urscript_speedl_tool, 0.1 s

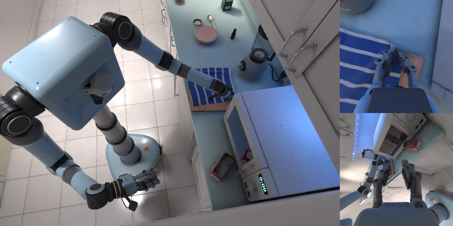R -69 835 142, 86 36 36, -8 79 -60, 30. L 374 1099 677, 59 78 20, 31 1 -95, 3. Camera 1147, -1 89 45, 100 2 0

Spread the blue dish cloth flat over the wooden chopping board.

speedl(in_tool([0.000, 0.000, 0.000, 0.00, 0.00, 0.00]), a=5) # right
rq_move(181) # right
speedl(in_tool([0.002, 0.044, 0.003, 0.00, 0.00, 0.00]), a=5) # left
rq_move(240) # left
